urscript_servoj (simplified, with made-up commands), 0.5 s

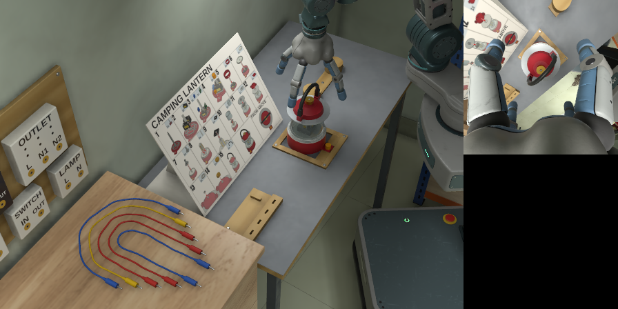R joints 59 -75 6 103 0 71 -128, 477 -46 221, 0 0 -100, -81 58 0, 160, tips 0 -93 157, 94 0 157, 0 94 158, -94 0 157. Torso joints 574. Base. Camera 673 1286 1370, 1 -68 -73, -100 2 -3
servoj([1.0334, -1.3173, 0.1073, 1.7953, 0.0026, 1.2408, -2.2400])
rq_move(0)
set_thumb([0.000, -0.093, 0.157])
set_index([0.094, 0.000, 0.157])
set_middle([0.000, 0.094, 0.158])
set_ring([-0.094, 0.000, 0.157])
set_torso([0.574])
set_base([0.000, 0.000, 0.0000])

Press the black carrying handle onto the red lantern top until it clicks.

servoj([1.0537, -1.3409, 0.2110, 1.9427, 0.0012, 0.9893, -2.2344])
set_base([0.000, 0.000, -0.0004])
